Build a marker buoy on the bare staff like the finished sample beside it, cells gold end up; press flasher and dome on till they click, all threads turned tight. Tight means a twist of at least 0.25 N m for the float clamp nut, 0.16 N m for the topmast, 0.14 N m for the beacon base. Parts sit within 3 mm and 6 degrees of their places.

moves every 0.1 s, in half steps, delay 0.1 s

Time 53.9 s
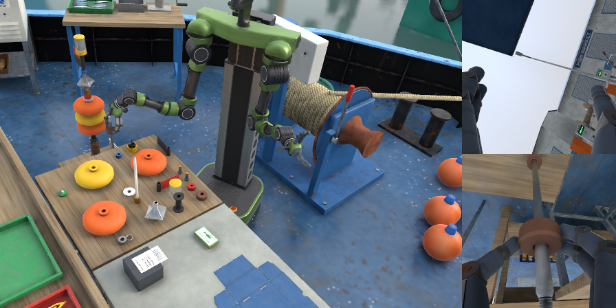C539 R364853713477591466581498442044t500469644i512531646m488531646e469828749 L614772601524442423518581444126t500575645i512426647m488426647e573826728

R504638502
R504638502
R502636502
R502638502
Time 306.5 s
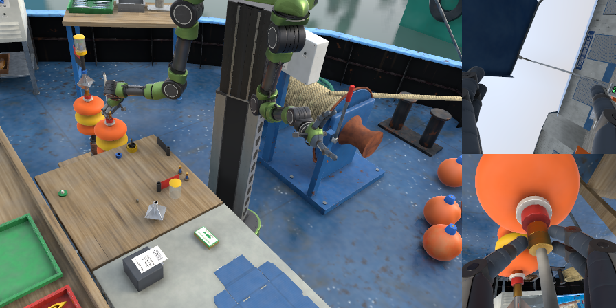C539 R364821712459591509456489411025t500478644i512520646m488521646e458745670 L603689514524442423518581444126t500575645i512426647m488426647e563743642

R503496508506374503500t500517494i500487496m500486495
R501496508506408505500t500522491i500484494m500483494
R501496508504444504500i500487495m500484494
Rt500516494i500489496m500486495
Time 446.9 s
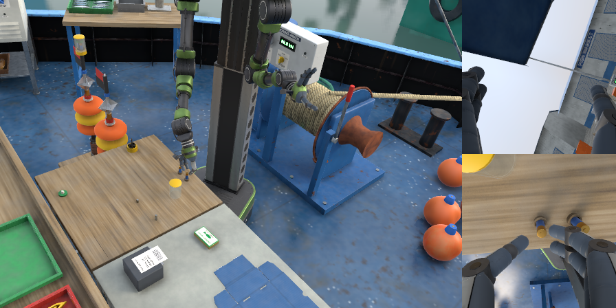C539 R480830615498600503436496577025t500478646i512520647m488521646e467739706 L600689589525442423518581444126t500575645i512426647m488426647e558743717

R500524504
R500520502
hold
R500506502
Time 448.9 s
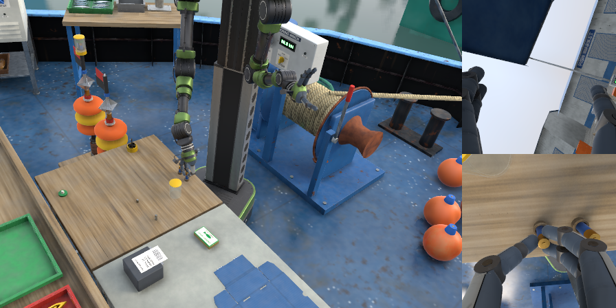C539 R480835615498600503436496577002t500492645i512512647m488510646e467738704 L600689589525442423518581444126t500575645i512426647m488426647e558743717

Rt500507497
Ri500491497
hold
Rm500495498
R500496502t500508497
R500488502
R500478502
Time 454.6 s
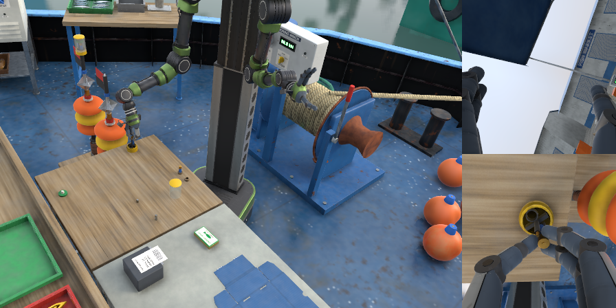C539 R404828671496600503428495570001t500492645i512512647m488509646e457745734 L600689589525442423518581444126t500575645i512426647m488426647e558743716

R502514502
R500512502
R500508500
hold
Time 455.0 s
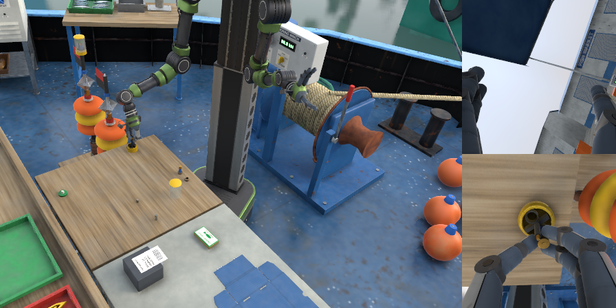C539 R404831671496600503428495570001t500492645i512512647m488509646e456745733 L600689589525442423518581444126t500575645i512426647m488426647e558743716

R502502502
hold
Rt500508497i500489496m500495498
hold
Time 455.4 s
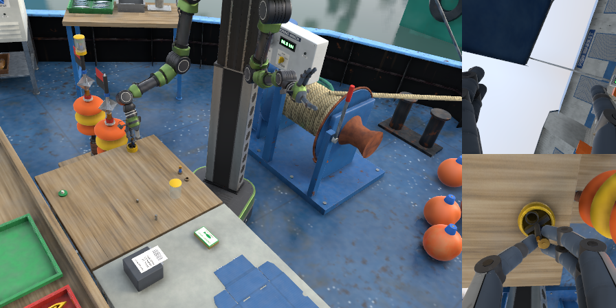C539 R404831671496600503428495570001t500492645i512512647m488509646e456745733 L600689589525442423518581444126t500575645i512426647m488426647e558743716

R502502502t500506498i500492497m500496499
Rt500502499i500497499m500499500
Rt500499500i500501500m500501500
Rt500498500i500502500m500502500
Rt500497500i500504500m500504500
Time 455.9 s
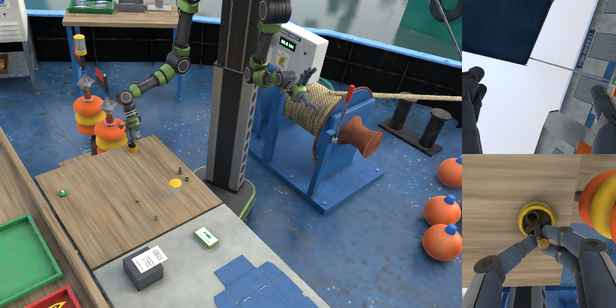C539 R404831671496600503428495570004t500490646i512513647m488509646e456745733 L600689589525442423518581444126t500575645i512426647m488426647e558743716

Rt500496500i500505500m500505500
Rt500488500i500511500m500513501
Rt500490500
Ri500504500m500507501
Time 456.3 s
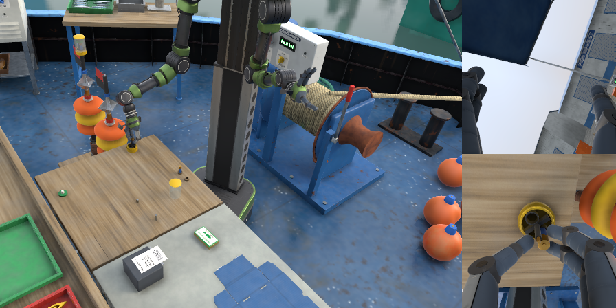C539 R404831671496600503428495570019t500483646i512520647m488517646e456745733 L600689589525442423518581444126t500575645i512426647m488426647e558743716

Ri500499500m500501500
R502496502
R502486502
R500474502
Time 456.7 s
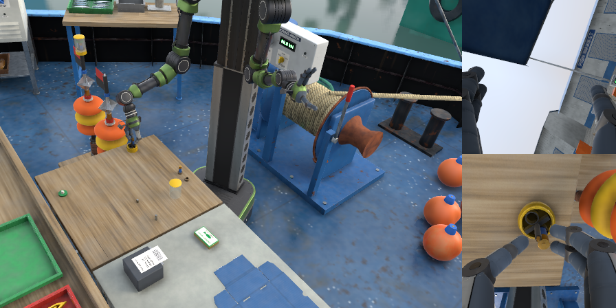C539 R404831671496600503428495570026t500478646i512521647m488521647e456745733 L600689589525442423518581444126t500575645i512426647m488426647e558743716

R500462502
R500456502
R502454500500498500500
R504452498500494500500
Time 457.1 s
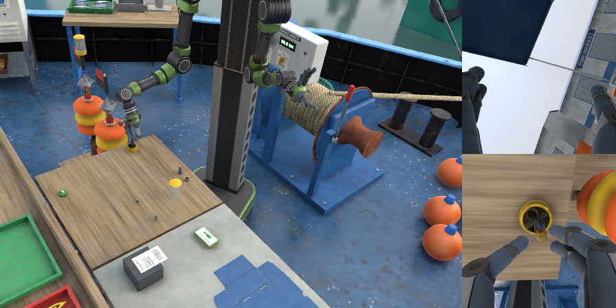C539 R404826671496600503428495570026t500478646i512521647m488521647e457745734 L600689589525442423518581444126t500575645i512426647m488426647e558743716

R517452489500486500500
R534454477502476498500
R564464457502466498500
R592476440502458498500
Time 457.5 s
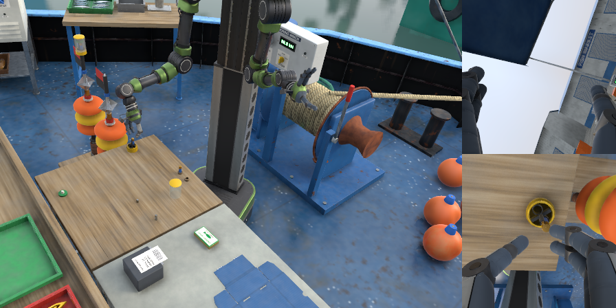C539 R407819669496600503423494564026t500478646i512521647m488521647e459745735 L600689589525442423518581444126t500575645i512426647m488426647e558743716

R617486422500456498500
R636494412500454498500
R647498406498456498500
R651500405498458498500
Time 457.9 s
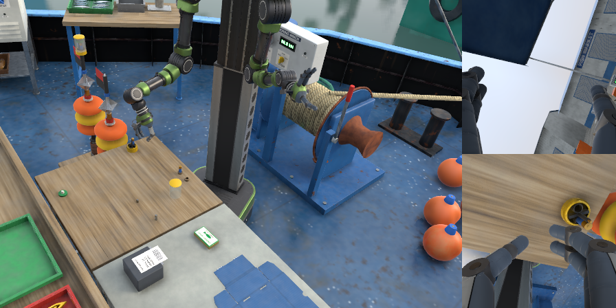C539 R427817655495600503409494542026t500478646i512521647m488521647e460745732 L600689589525442423518581444126t500575645i512426647m488426647e558743716

R651502405498458498500
R651502405498458498500
R647500408498460496500
R640498414498460496500
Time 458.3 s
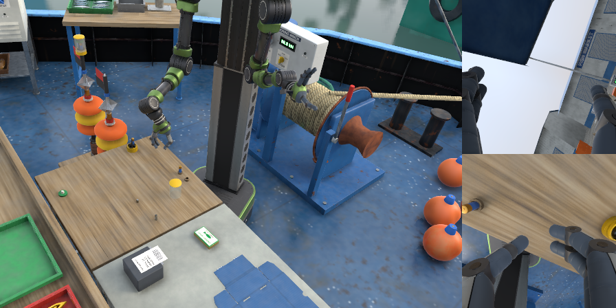C539 R447817643495600502403494523026t500478646i512521647m488521647e460744727 L600689589525442423518581444126t500575645i512426647m488426647e558743716

R623500424498462496500
R606506435498464498500
R581518451498468498500
R557528467498470498500
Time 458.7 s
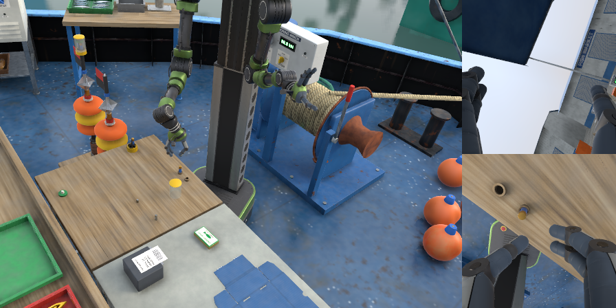C539 R467818630496600501400496501026t500478646i512521647m488521647e462741713 L600689589525442423518581444126t500575645i512426647m488426647e558743717

R534526481
R517516491498488498500
hold
hold
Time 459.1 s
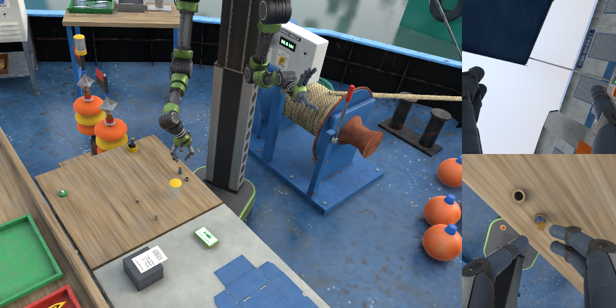C539 R472821627497600500400497492026t500478646i512521647m488521647e463740708 L600689589525442423518581444126t500575645i512426647m488426647e558743717

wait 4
R498498504
hold
hold
hold
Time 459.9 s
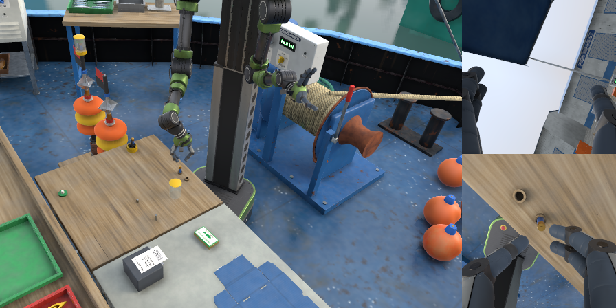C539 R471821627497600500400497492026t500478646i512521647m488521647e463740709 L600689589525442423518581444126t500575645i512426647m488426647e558743717

R500500502
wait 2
R500512502
R500526504
R500538504
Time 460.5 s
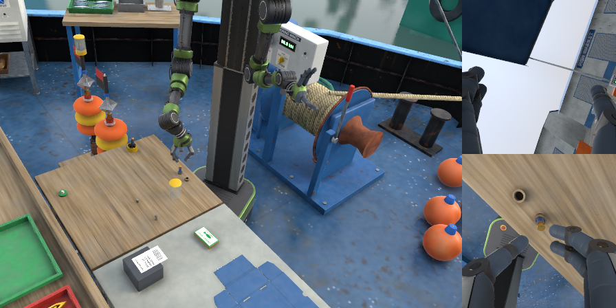C539 R471822627497600500400497492026t500478646i512521647m488521647e463740708 L600689589525442423518581444126t500575645i512426647m488426647e558743717

R500542504
R500542504
R500540504
R500536504
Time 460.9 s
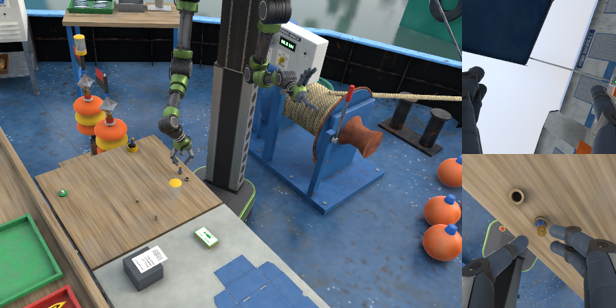C539 R471828628497600500400497492026t500478646i512521647m488521647e463739706 L600689589525442423518581444126t500575645i512426647m488426647e558743717

R500530504
R500524502
R500520502
hold
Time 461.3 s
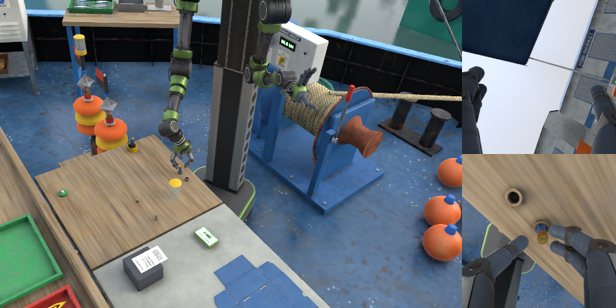C539 R471833628497600500400497492026t500478646i512521647m488521647e462738703 L600689589525442423518581444126t500575645i512426647m488426647e558743717

hold
R500502502
Rt500505500i500495500m500495500
Rt500506500i500494500
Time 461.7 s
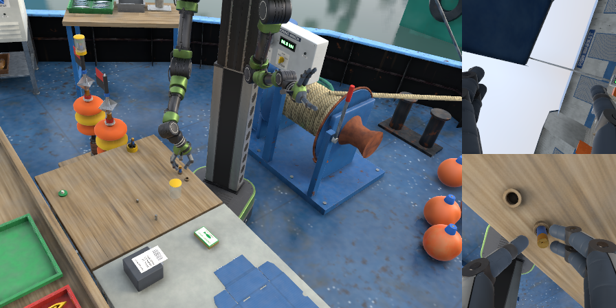C539 R471835628497600500400497492026t500478646i512521647m488521647e462737702 L600689589525442423518581444126t500575645i512426647m488426647e558743717

Rt500506500i500494500m500495500
Rt500506500i500494500m500494500
Rt500506500i500494500m500495500
Rt500506500i500494500m500494500
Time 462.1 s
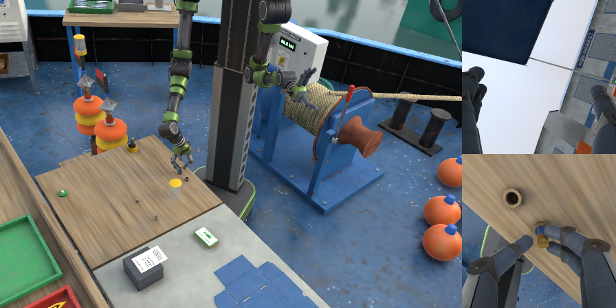C539 R471835628497600500400497492013t500485646i512515647m488515647e462737702 L600689589525442423518581444126t500575645i512426647m488426647e558743717

Rt500506500i500494500m500494500
Rt500501500i500499500m500494500
Rt500504498i500496498m500497498
Rt500508496i500494497m500495497
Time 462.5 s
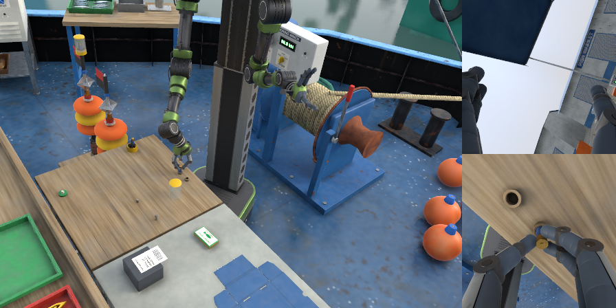C539 R471835628497600500400497492005t500489647i512511648m488511648e462737702 L600689589525442423518581444126t500575645i512426647m488426647e558743717

Rm500496497
hold
Ri500494498m500494498
hold
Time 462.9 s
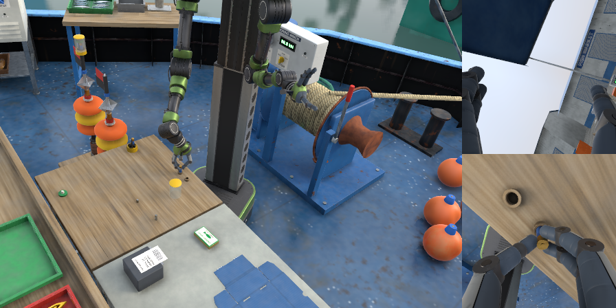C539 R471835628497600500400497492003t500490645i512510647m488511647e462737702 L600689589525442423518581444126t500575645i512426647m488426647e558743717

Rt500507497
hold
Rt500508497
R500496502
R500488502i500493497m500493497
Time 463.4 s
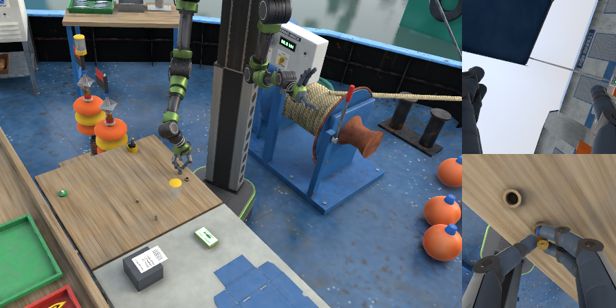C539 R471835628497600500400497492002t500491645i512509647m488511647e462737702 L600689589525442423518581444126t500575645i512426647m488426647e558743717

R500478502500498500500
R500472504500494500500
R500472504500490500500
R500478504500476500500t500508496
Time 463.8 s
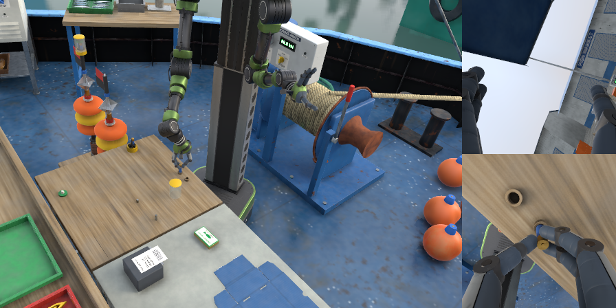C539 R471832628497600500400497491002t500491645i512509647m488510647e462738704 L600689589525442423518581444126t500575645i512426647m488426647e558743717

R498484502500460500500
R496486502500442500500t500509496m500492497
R494488501500430500500i500493497
R492488503500422500500
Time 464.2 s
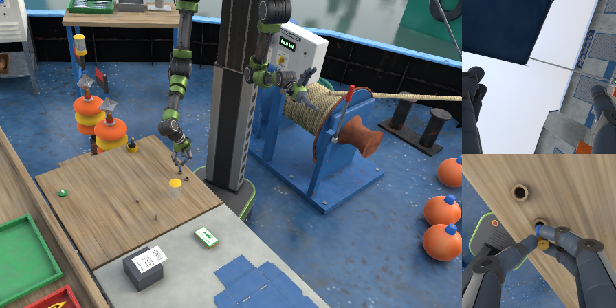C539 R471830628497600499405497470002t500491645i512509647m488510647e462737702 L600689589525442423518581444126t500575645i512426647m488426647e558743717

R488486503500418500500
R483486507500418500500
R479488508502416500500
R471488508502416500500
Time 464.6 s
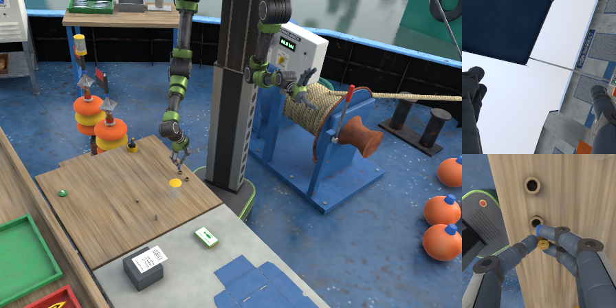C539 R469828628498600497426496433002t500491645i512509646m488510647e463734696 L600689589525442423518581444126t500575645i512426647m488426647e558743717

R465488509502416500500
R455488508500416500500
R443490511500416500500
R418492515500416502500
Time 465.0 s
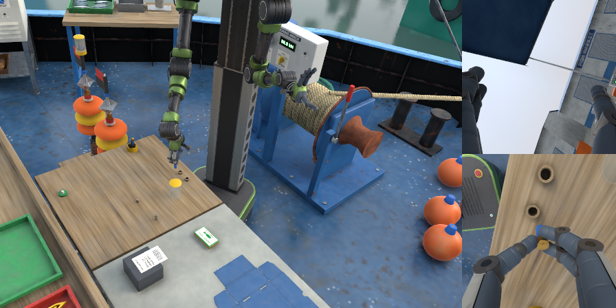C539 R462826629499600496467496406002t500491645i512509646m488510647e462732692 L600689589525442423518581444126t500575645i512426647m488426647e558743717

R396494519500416502500
R367496526500418502500
R351496533502420500500
R346494541502424502500
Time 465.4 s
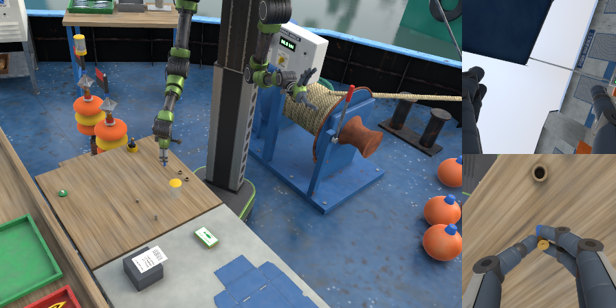C539 R447826631501600496505496400002t500491645i512509646m488510647e460732693 L600689589525442423518581444126t500575645i512426647m488426647e558743717

R355490550502428502500
R368480565500432502500
R380470582500436502500
R383464596500444502500
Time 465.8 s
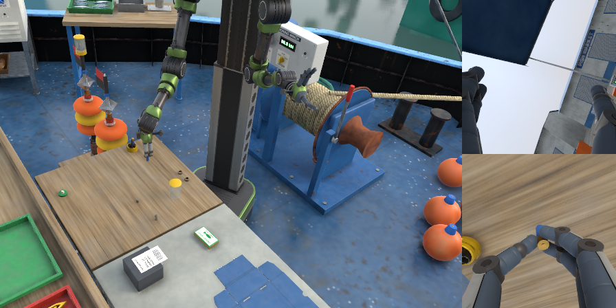C539 R425824638502600497542496409002t500491645i512509646m488510647e454735699 L600689589525442423518581444126t500575645i512426647m488426647e558743717

R385464602500454502500
R393474599500464502500
R406490592500472502500
R431508578500478502500
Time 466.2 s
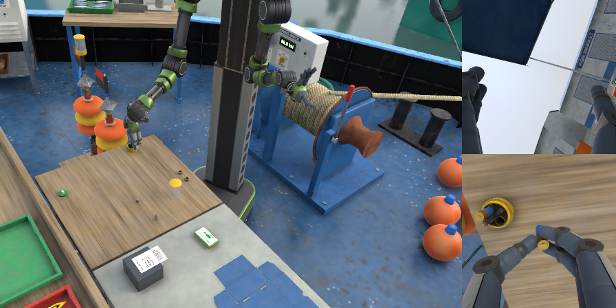C539 R406820654503600497564496423002t500491645i512509646m488510647e453742717 L600689589525441423518581444126t500575645i512426647m488426647e558743717

R452520564500482502500
R474520544
hold
hold
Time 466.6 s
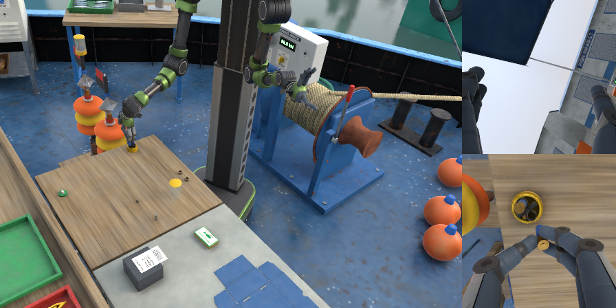C539 R400822662503600497570496428002t500491645i512509646m488510647e454743721 L600689589525442423518581444126t500575645i512426647m488426647e558743716

hold
R500500502t500508497m500491496
hold
hold
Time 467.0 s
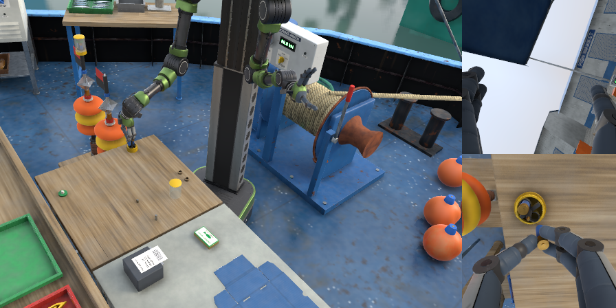C539 R400823662503600497570496429002t500491645i512509646m488510646e454743722 L600689589525442423518581444126t500575645i512426647m488426647e558743717

R501500506t500510496i500493497m500493497
R503502510498502500500
R503504512
R505504514496504500500
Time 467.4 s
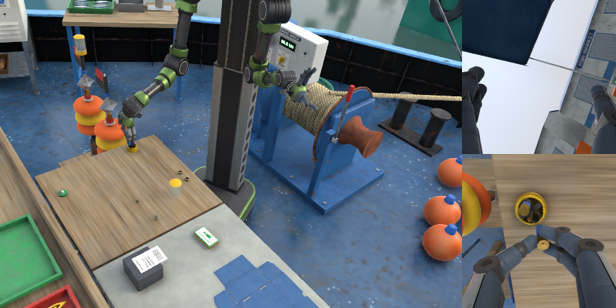C539 R400823663503600497569496428002t500491645i512509646m488511646e454743723 L600689589525442423518581444126t500575645i512426647m488426647e558743717

R505504514
R505506514496504500500
R505506514496504502500
R503508512
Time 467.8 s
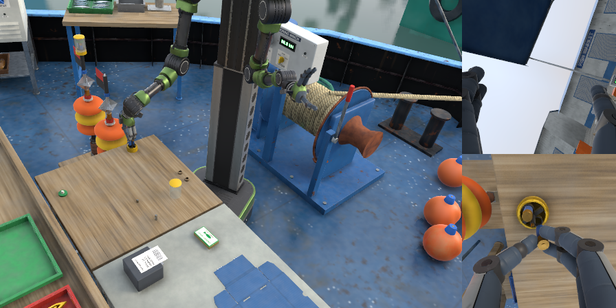C539 R400824665503600495568495427002t500491645i512509646m488511646e455744724 L600689589525442423518581444126t500575645i512426647m488426647e558743717

R503508512496502500500
R503510510498502500500
R503512508498502500500
R501514506
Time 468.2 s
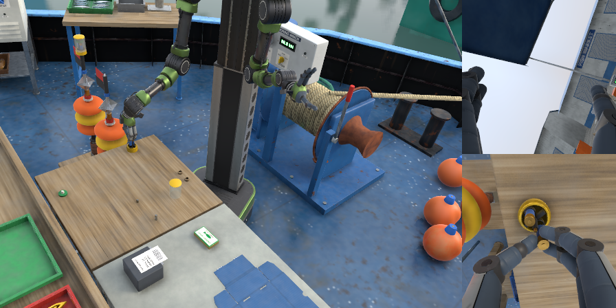C539 R401826667502600494567494426002t500491645i512509646m488511646e456744726 L600689589525442423518581444126t500575645i512426647m488426647e558743717

R502514504
R500514502
R500512500
R500512500
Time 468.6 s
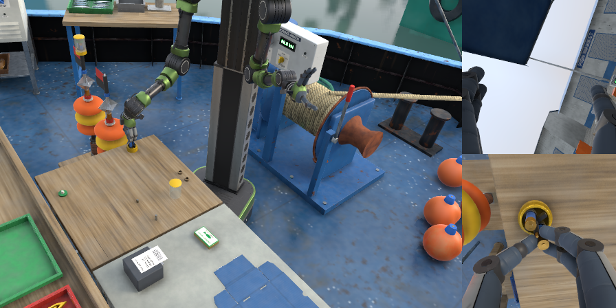C539 R401828667502600493567493426002t500491645i512509646m488511646e456744726 L600689589525442423518581444126t500575645i512426647m488426647e558743716

R502514502
R502514502
R502514502
R500512502
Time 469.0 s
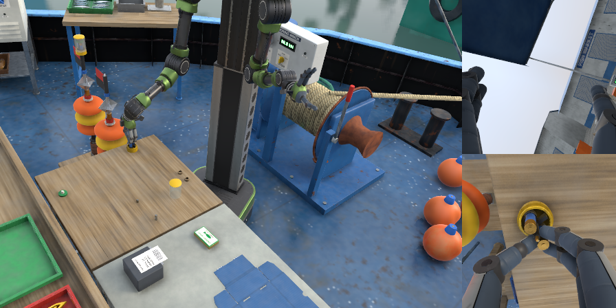C539 R401830667502600493567494426002t500491645i512509646m488511646e456744725 L600689589525442423518581444126t500575645i512426647m488426647e558743716

hold
hold
R502502502
hold
hold
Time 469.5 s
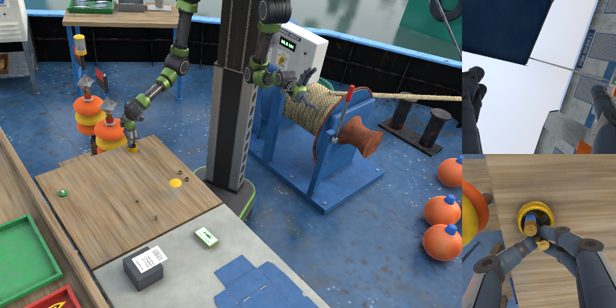C539 R401831667502600493567494426001t500491645i512509646m488511646e455744725 L600689589525442423518581444126t500575645i512426647m488426647e558743717

Rt500505498i500496499m500495498
Rt500488505i500513505m500510504
Rt500465507i500534506m500537506
Rt500445503i500558501m500548504
Rt500451498i500551497m500551497
Rt500467494i500533494
